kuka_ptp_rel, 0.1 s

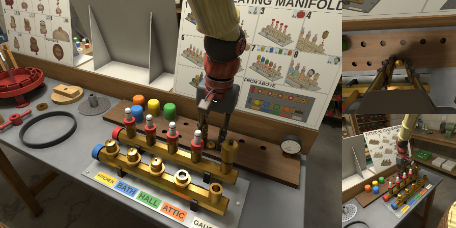R joints 34 32 36 77 0 34 -18, 542 -345 891, 0 0 -100, -27 -96 0, 35. Torso joints 325. Base. Camera 86 -332 1322, 78 17 -60, 21 -98 -2

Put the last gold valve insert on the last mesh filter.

PTP_REL {A1 -0.06, A2 0.13, A3 -0.01, A4 -0.11, A5 0.00, A6 -0.01, A7 0.06}
GRIP(9.7)
